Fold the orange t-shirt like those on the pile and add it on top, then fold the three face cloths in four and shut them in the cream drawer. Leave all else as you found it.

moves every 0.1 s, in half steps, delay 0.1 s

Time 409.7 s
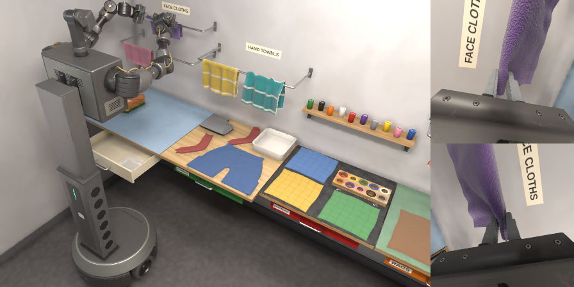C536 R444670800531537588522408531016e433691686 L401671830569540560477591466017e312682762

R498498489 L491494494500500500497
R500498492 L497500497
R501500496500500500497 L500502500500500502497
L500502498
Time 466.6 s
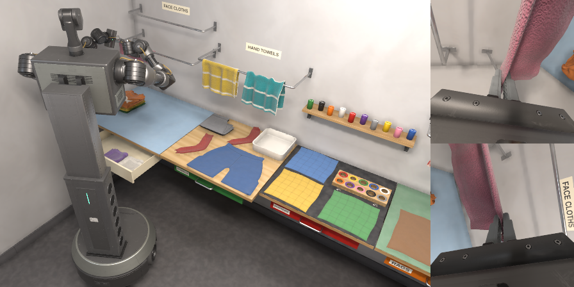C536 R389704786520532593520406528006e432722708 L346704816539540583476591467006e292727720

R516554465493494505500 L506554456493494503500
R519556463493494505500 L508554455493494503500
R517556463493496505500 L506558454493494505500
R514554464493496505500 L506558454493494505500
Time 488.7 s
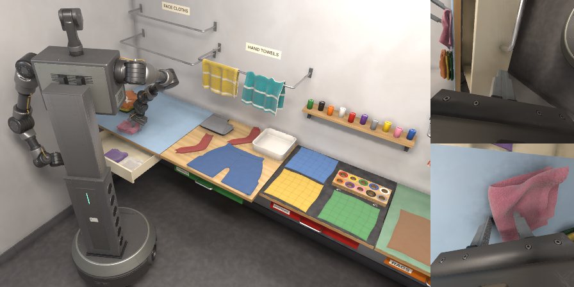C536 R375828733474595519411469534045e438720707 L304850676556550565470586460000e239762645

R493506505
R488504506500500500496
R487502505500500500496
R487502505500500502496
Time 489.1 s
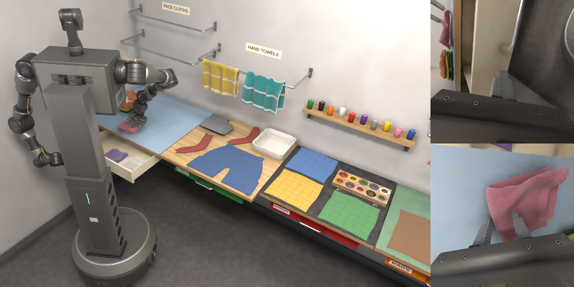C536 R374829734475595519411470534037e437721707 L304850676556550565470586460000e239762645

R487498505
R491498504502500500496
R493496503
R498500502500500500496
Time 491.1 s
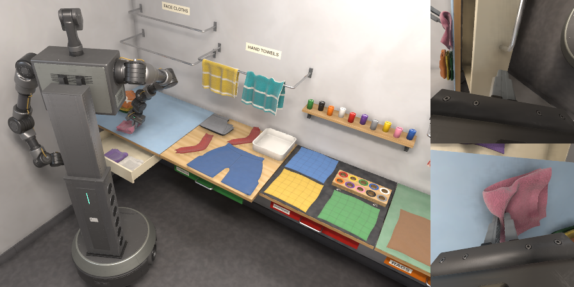C536 R370825735471594520412466533010e436720707 L304850676557550565470586460000e239762645

R491456504507500516500e536480496
R486446507508500520497e540476495
R486440507509500523500
R484436507509500525500
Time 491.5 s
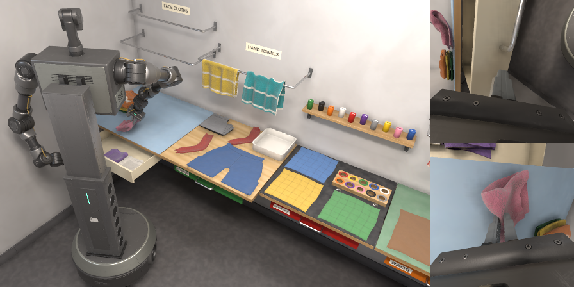C536 R368816736460588524417454531009e444716706 L304850676557550565470586460000e239762645

R467438501509502523500
R439444490510508521500
R416452483508510520500
R406452481508512520500e473524500
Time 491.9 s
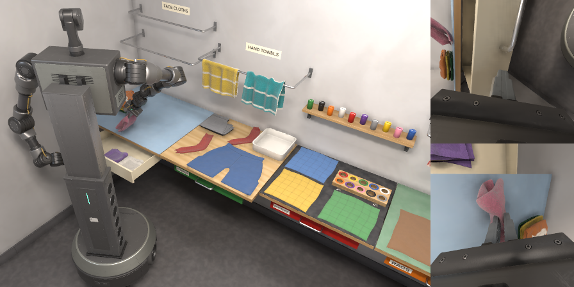C536 R360804735449580531426440531009e450715704 L304850676556551565469586460000e239762645

R407466475509512516500e463530502
R410486463508512512500
R410504455505512507500
R410506455503512507500
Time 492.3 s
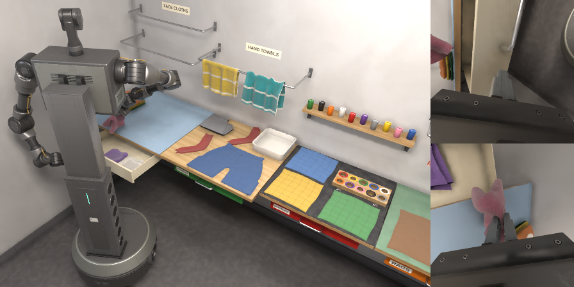C536 R341799729444573539435432533009e442721704 L304850676556550565470586460000e239762645

R410506455503512507500
R410508453505512507500e423554485
R419520459505510507500e424550481
R435538469505510505500e432548476
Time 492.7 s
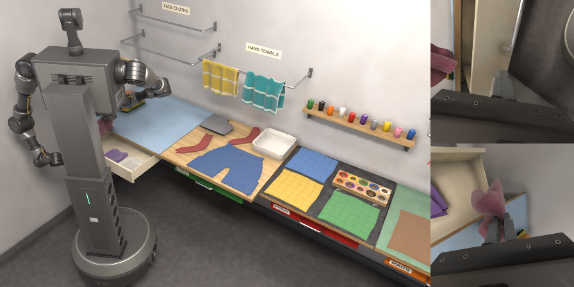C536 R323801719444570545441429537009e428732702 L304850676556550565470586460000e239762645

R450554476503508505500e439546470
R455560480503508505500e440544468
R466548486503506505500
R483524492
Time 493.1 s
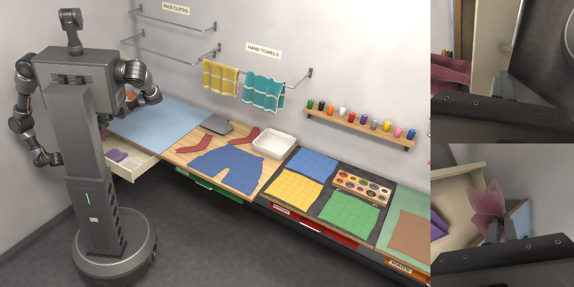C536 R313812714445567549445426539009e414742696 L304850676556550565470586460000e239761645

R497506497
hold
hold
hold
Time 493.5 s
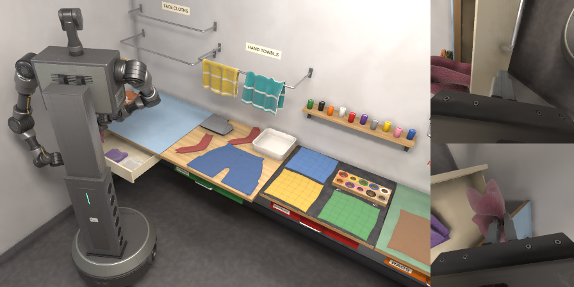C536 R311813713445567550445426539009e411744694 L304850676556550565470586460000e239762645

hold
hold
hold
hold
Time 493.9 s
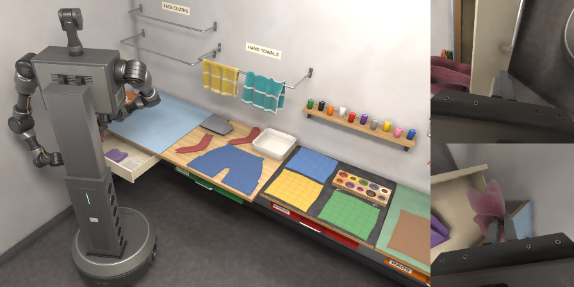C536 R311813713445567550445426539009e411744694 L303850676557550565470586460000e239762645

hold
hold
hold
hold
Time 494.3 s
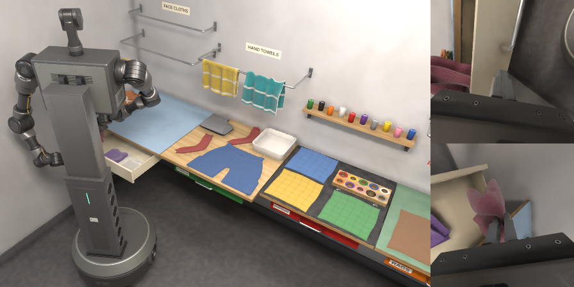C536 R311813713445567550445426539009e411744694 L304850676556550565470586460000e239762645

hold
hold
hold
hold
hold
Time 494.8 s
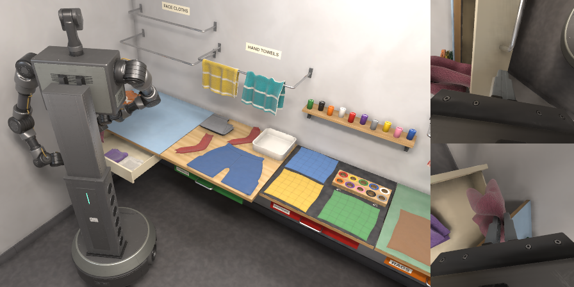C536 R311813713445567550445426539009e411744694 L304850676556550565470586460000e239762645

hold
hold
R488512508
R476524515
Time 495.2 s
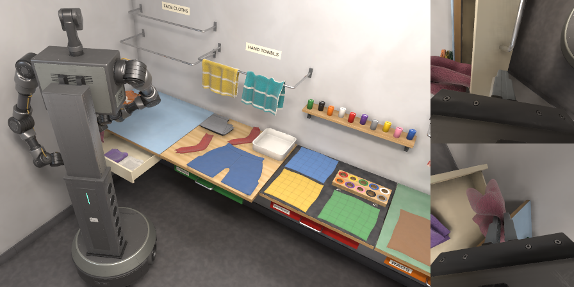C536 R311813713445567550445426539009e411744694 L304850676556550565470586460000e239762645

R467530519
R467530517
R472528516
R478528516
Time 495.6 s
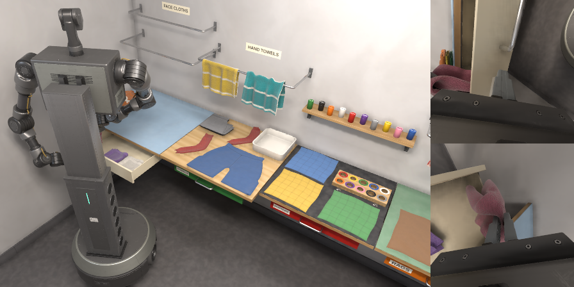C536 R305819717445567550445426539009e404746692 L303850676556550565470586460000e239762645

R482526514
R485524513
R502524498
R522522483498502500500
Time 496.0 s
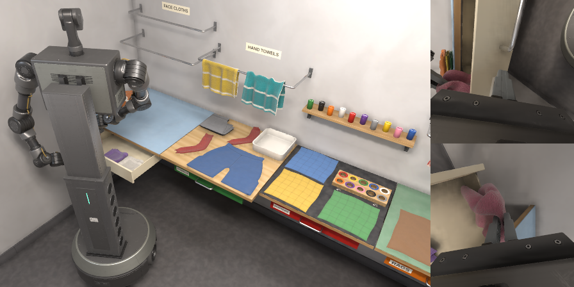C536 R301825720445567550445426539009e398748689 L304850676556550565470586460000e239762645

R534522475
R537522473498500498500
R532526477497500497500
R528528478495500495500
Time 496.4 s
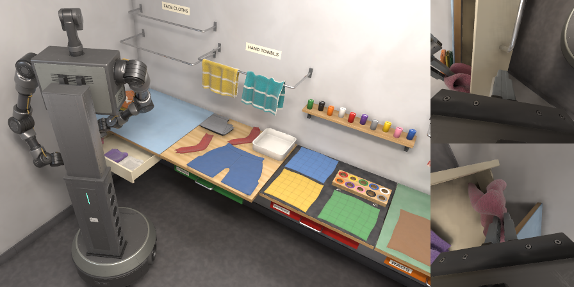C536 R308829715446568549444427540009e402750687 L304850676556550565470586460000e239762645

R527530481495500493500
R525530481495500493500e507504495
R527530481495500495500e505504495
R527530481495500495500
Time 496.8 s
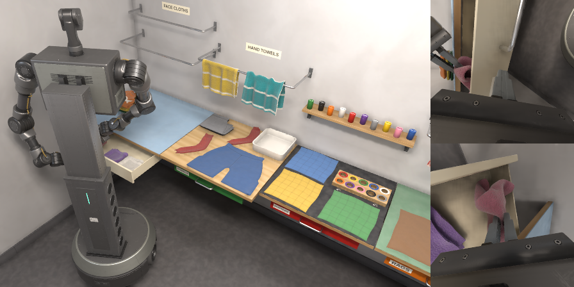C536 R313836711449572547441431542009e404751685 L304850676557550565470586460000e239762645

R524528483494500490500
R520528484491500488500
R518528486491500488500
R520530486491502488500
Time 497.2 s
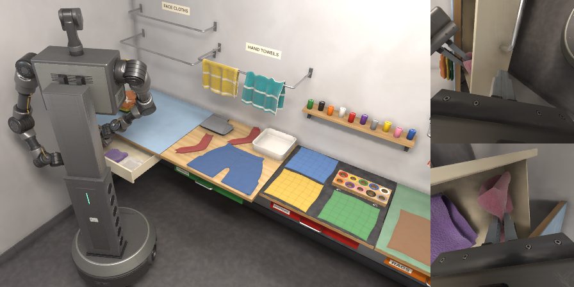C536 R318841708454577544437437545009e405752684 L304850676556550565470586460000e239761645

R520530486491502488500
R518528486491500488500
R515526487491500488500
R512522491489500485500
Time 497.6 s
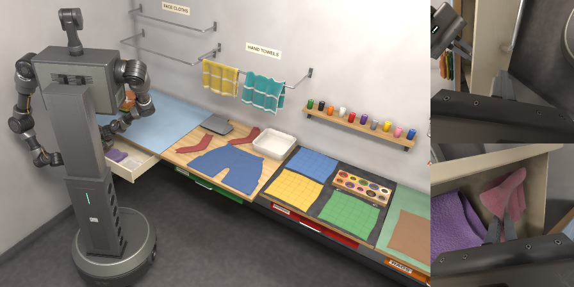C536 R322848705461583539432445549009e404753682 L304850676556550565470586460000e239761645

R510522492489500485500
R510520492489500485500
hold
R504504499
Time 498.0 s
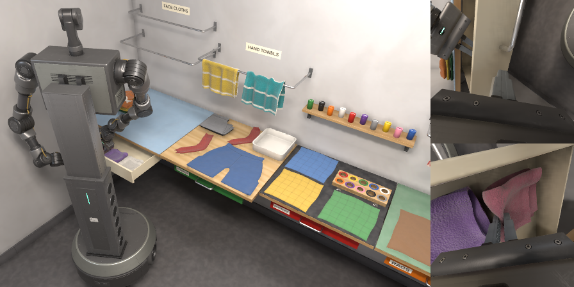C536 R324852704469589533427455552009e401754681 L304850676556550565470586460000e239761645

hold
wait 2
R500510498492500490500
R502520498486500482500
R500516498487500485500
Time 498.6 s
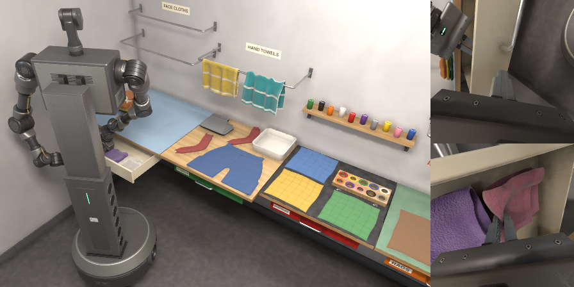C536 R324853704471590532426458553009e400754681 L304850676556550565470586460000e239761645

hold
hold
hold
hold
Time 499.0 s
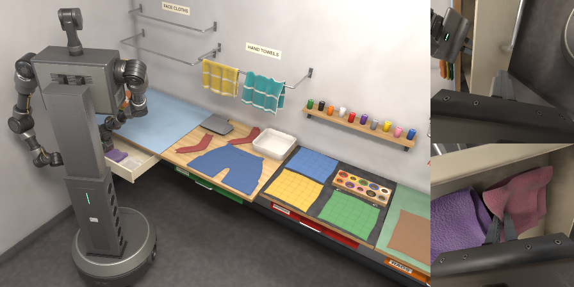C536 R324855703477594527424466555009e395753681 L303850676557550565470586460000e239761645

hold
R498498500500500498512
R498494502500500498525
R495492503
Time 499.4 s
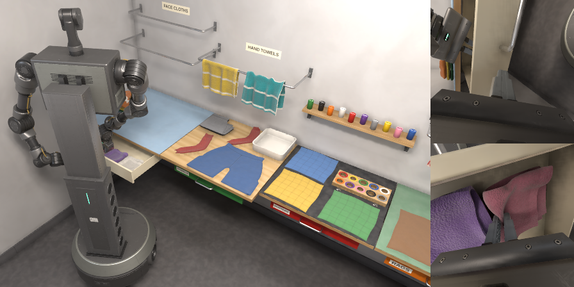C536 R324855703477594527424466555009e395753681 L304850676557550565470586460000e239761645

R495492505500500500500
R495494503
R498494502
R500488500
